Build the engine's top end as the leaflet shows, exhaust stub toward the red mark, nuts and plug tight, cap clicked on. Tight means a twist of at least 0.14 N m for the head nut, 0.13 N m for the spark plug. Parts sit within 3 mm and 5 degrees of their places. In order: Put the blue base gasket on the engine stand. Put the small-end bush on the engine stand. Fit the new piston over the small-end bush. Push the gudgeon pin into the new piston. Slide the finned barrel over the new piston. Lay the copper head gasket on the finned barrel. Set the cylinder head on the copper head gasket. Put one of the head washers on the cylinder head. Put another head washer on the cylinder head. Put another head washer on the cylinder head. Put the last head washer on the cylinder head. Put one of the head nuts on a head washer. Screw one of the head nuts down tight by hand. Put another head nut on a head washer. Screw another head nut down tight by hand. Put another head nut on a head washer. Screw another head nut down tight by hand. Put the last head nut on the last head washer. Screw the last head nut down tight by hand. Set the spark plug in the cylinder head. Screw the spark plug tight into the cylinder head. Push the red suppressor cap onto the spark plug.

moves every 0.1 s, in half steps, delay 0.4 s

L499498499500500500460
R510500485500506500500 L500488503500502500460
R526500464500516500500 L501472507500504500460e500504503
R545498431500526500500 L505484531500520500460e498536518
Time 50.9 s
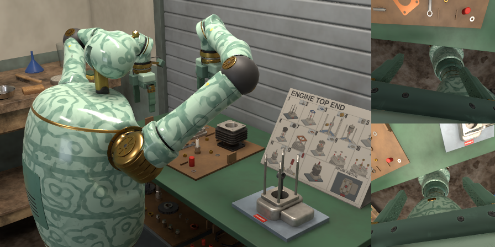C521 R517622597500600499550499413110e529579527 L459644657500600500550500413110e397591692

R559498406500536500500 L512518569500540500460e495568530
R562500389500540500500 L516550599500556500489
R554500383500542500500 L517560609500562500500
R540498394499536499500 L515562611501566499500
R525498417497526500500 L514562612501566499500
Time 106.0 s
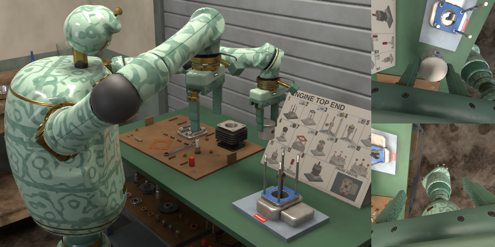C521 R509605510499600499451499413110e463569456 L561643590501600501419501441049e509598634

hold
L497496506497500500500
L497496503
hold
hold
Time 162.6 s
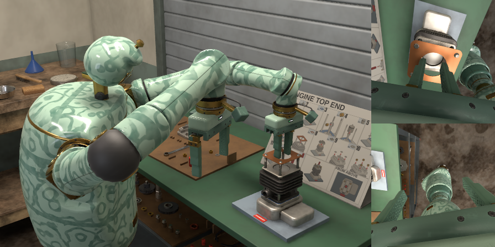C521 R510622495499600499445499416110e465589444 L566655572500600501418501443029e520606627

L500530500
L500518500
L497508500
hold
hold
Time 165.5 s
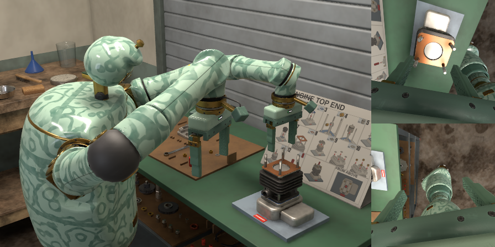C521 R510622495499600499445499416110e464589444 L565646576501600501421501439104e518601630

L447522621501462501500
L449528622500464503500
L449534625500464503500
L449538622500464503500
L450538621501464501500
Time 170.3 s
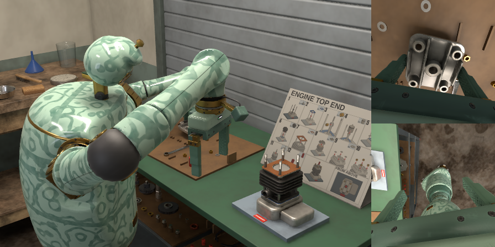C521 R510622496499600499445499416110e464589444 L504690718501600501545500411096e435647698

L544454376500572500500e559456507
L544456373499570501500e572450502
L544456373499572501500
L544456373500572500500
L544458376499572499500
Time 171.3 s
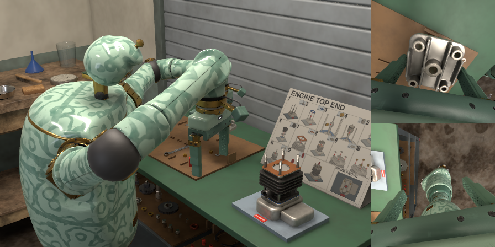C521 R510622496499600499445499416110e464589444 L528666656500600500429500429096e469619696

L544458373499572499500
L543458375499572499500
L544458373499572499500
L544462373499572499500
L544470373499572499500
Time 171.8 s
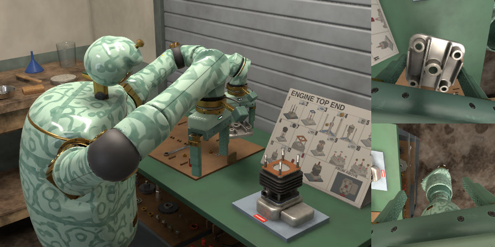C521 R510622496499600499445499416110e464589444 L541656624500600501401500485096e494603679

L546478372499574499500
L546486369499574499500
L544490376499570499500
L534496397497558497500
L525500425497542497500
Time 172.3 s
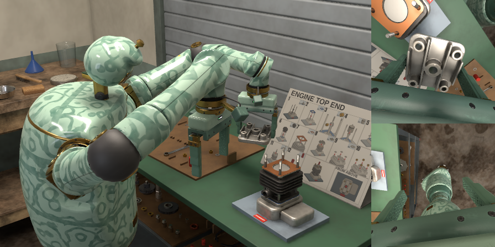C521 R510622495499600499445499416110e464589444 L553648592499600501412499548096e513600651

L513500462499524499500
L504496487
L500494500
hold
L500496500
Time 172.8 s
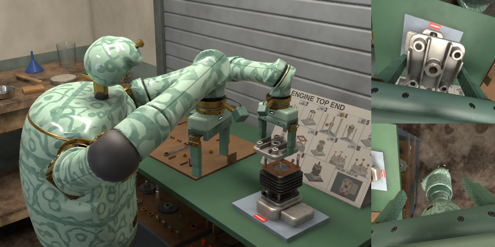C521 R510622495499600499445499416110e464589444 L562648569499600500442499582096e520605626

L510498507
L518500513499500501500
L520504514
L515506510
L508504506
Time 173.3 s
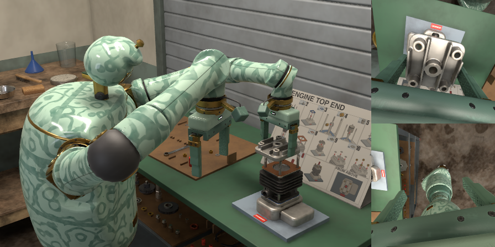C521 R510622495499600499445499416110e464589444 L563648570500600500443500582096e520605626

hold
hold
hold
L496498501
L496502501
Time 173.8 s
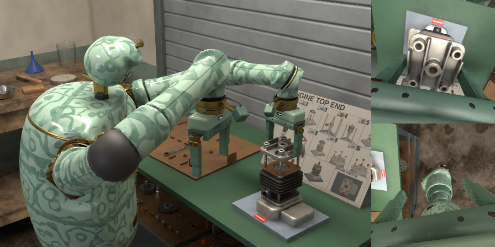C521 R510622495499600499445499416110e464589444 L566650572499600500443500582096e520607626

L497506503
L499508501
L499508501
L497506500
L497506500497500500500e500500506
L499508501e500498506
L499508501500500500500e500504503
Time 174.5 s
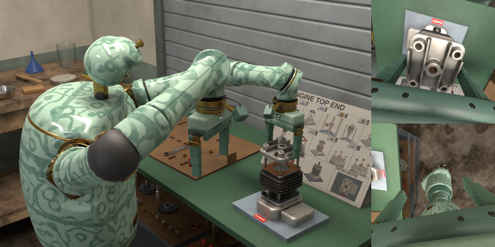C521 R510622495499600499445499416110e464589444 L566652572499600500443500582096e521608627

L497508500e503506497
L497506500e501502499
L497506500
L499506501
L499506501
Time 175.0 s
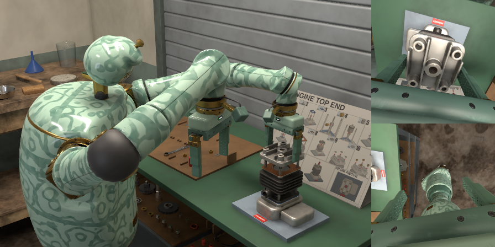C521 R510622495499600499445499416110e464589444 L566655572499600499443500582096e521609628

L497506500
L497506500
L499508501
L499508501
L497508500
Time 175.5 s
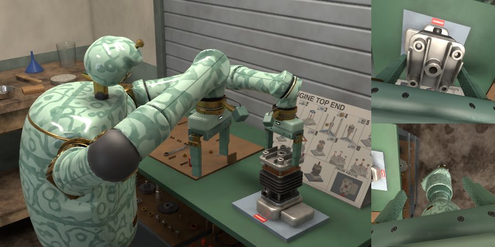C521 R510622495499600499445499416110e464589444 L566658572499600499443500582096e521610628

L497506500
L499506501
L499506501
L497506500
hold
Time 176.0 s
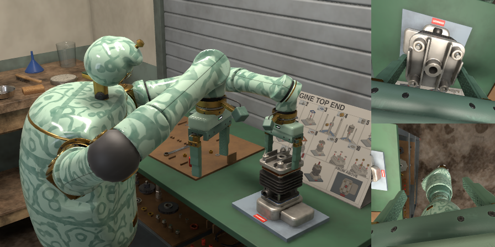C521 R510622495499600499445499416110e464589444 L566661572499600499443500582096e521612629

hold
hold
L499500501499500501511
hold
hold
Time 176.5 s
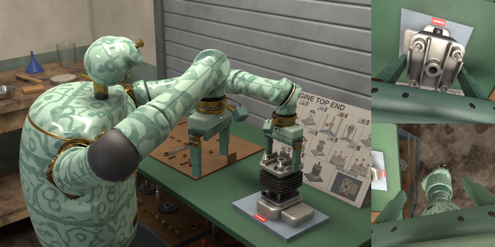C521 R510622495499600499445499416110e464589444 L566662572499600499443500582096e522613629

hold
L499496499
L499484499
L499468499
L499454501
L499452501
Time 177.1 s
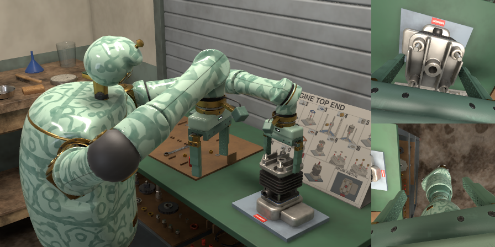C521 R510622495499600499445499416110e464589444 L566662572499600499443500582107e522613629

L499468501
hold
hold
hold
hold
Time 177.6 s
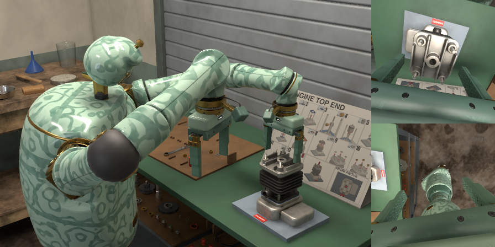C521 R510622495499600499445499416110e464589444 L566653572499600499443500582107e521608628

L496478507501498499460
L491462520501494499460
L478470558500482500460
L463492594500470500460
L456506621500462500500
L453516627500460500500
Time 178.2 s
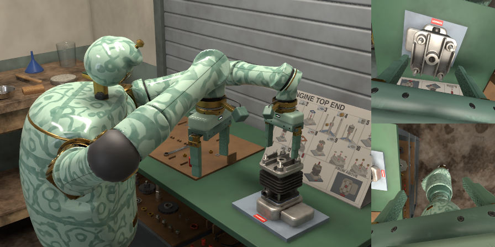C521 R510622495499600499445499416110e464589444 L565648575499600499440500580053e520606629

L452524625500460503500
L452530622500460503500
L454532622501460501500
L454534622501462501500
L453536621501462501500
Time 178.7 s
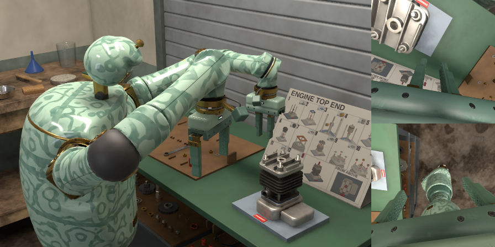C521 R510622495499600499445499416110e464589444 L554651602500600498419501559026e510605659

L454536622501462501500
L454536622501460501500
L453536624500460503500
L453536624501460501500
L453536624501462501500
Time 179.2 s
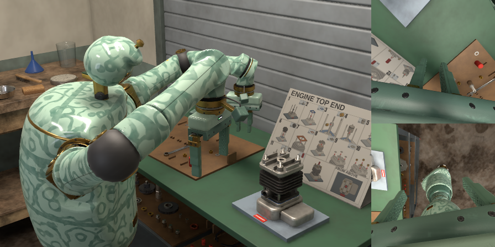C521 R510622495499600499445499416110e464589444 L542660633501600498404501528026e491613684

L453536624501460501500
L454534622501460501500
L456536624501460501500
L454536622501462501500
L453536624501462501500e426536505
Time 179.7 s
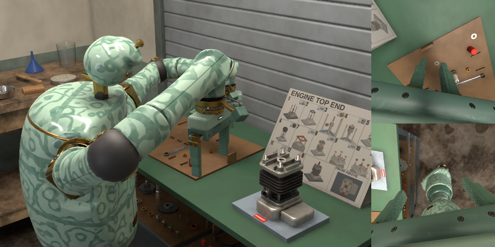C521 R510622495499600499445499416110e464589444 L530669664501600498400501493026e466624698

L453534624503462500500e439536501
L454536622503460500500e446530499
L454534622503460500500e455524497
L453536624501460501500e466518497
L456534624501462501500e480514497
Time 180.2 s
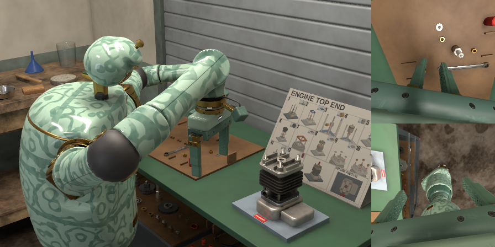C521 R510622495499600499445499416110e464589444 L517678695501600498408500460026e446633701

L454536625503462500500e489514497
L454534622503462500500e501510499
L453534624503460500500e516502502
L456534618503462500500e527494502
L469536589503472500500e533494502
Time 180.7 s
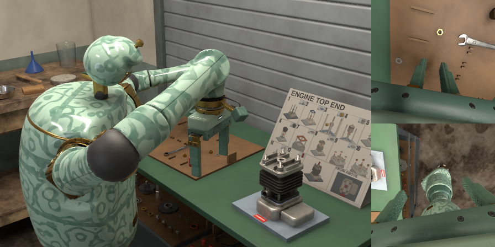C521 R510622495499600499445499416110e464589444 L504689730501600499430499429026e439638700

L479534556503482500500
L490522527
L497506511
hold
hold
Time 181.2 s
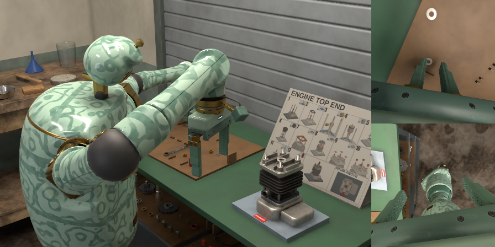C521 R510622496499600499445499416110e464589444 L495697751500600498449498414026e445637700

L500500500
L500504500501504499500
L501506499503508500500
L500508497503512500500
L501506499501512501500
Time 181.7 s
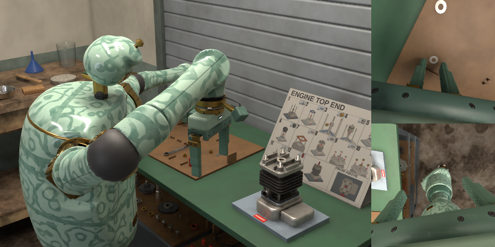C521 R510622495499600499445499416110e464589444 L495698752500600499450500413026e446637700

L500508500500506500500
L500508500
L497510500
L500510500
L500510500
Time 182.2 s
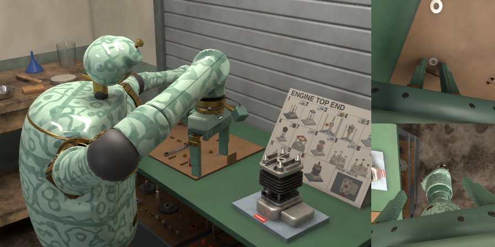C521 R510622495499600499445499416110e464589444 L496700752500600501443501418026e445637700

L500510500
L500510500
L500500500
hold
hold
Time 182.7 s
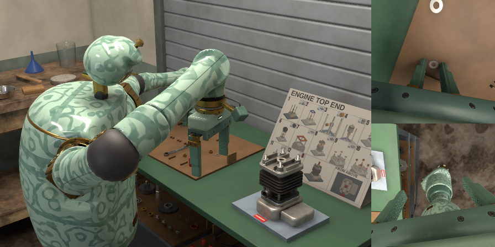C521 R510622495499600499445499416110e464589444 L495703752500600501443501418027e446638700

hold
hold
hold
L497500500500500500486
hold
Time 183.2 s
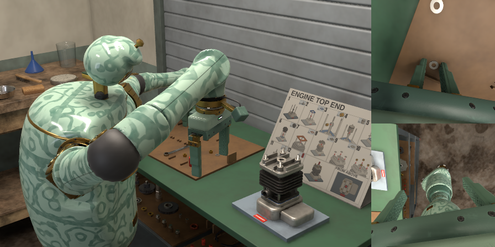C521 R510622495499600499445499416110e464589444 L496703752500600501443501418026e446637700

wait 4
L503478489500504500500
L509460472500510500500
L519454434500522500500
L530458396500536500500
L537460375499542501500e469508497
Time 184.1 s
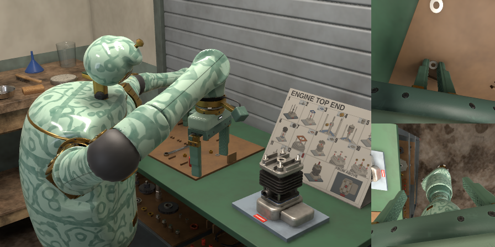C521 R510622496499600499445499416110e464589444 L496702751500600501443501418017e445638700

L539460368496544501500e484502498
L540460366496544501500e497496500
L539462368499544501500
L540462369499544501500
L539462368496546501500
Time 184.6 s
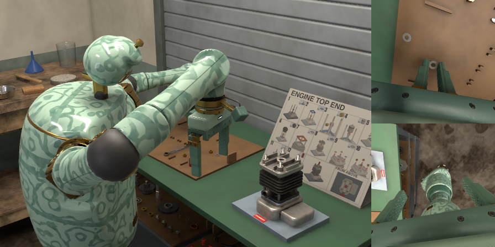C521 R510622495499600499445499416110e464589444 L503692730501600502424502435017e436639699

L539462368496546501500e548478504
L539462368499544501500e561478502
L539460368499544501500
L539460368499544501500
L539462370497544500500
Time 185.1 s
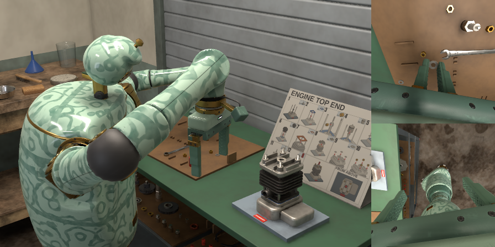C521 R510622495499600499445499416110e464588444 L513682697501600501405501469017e443634701

L537462369497544500500
L537460369497544500500
Re499500499 L539460368499544501500e605444456
L539462370499544501500
L540460369497544500500
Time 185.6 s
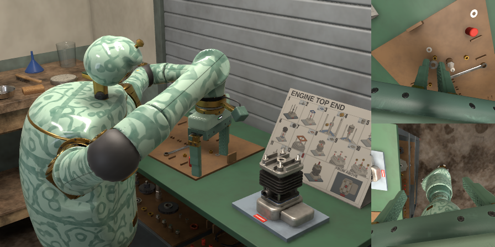C521 R510622495499600499445499416110e464589444 L524672665501600501400501507017e464625698

L539460368497544500500
L539460368497544500500
L539460368499544499500
L537462369499544499500
L537462369499546499500
